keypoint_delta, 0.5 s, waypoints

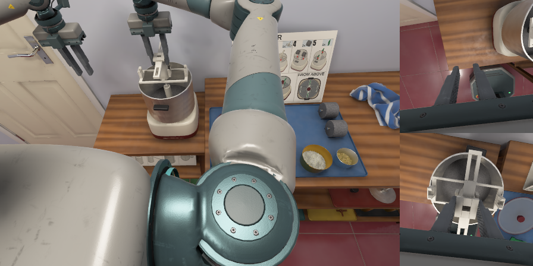R -178 489 651, 0 100 0, 100 0 -1, 42. L -451 483 604, 0 100 0, 100 0 -1, 30. Base. Camera 767, -5 83 55, 100 6 0

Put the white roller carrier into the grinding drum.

R501578499510500499490499500 L500500500 B500500500
